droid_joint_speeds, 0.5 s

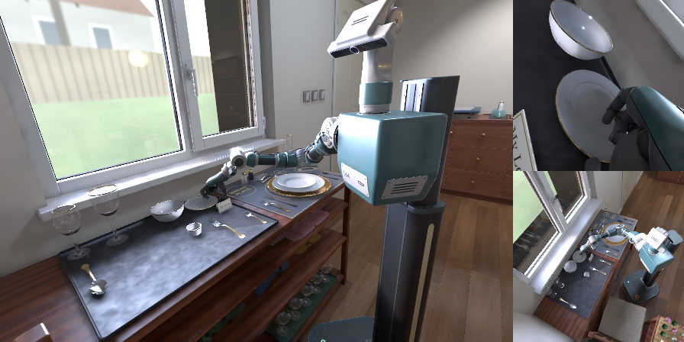R joints -2 59 7 98 52 -55 11, 522 -458 787, 12 -1 -99, 99 -10 12, 27, tips 16 18 107, 16 77 108, 6 43 74, -10 40 66, -22 39 60. Torso joints 605. Base. Camera 434 586 1245, -11 -95 -31, -99 13 -7

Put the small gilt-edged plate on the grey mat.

[0.10, -0.06, -0.11, -0.11, -0.03, 0.05, -0.05, 0.71, 0.000, 0.000, 0.000, 0.000, 0.000, 0.000, 0.000, 0.000, 0.000, 0.000, 0.000, 0.000, 0.000, 0.000, 0.000, 0.000, 0.000, 0.000, 0.000]
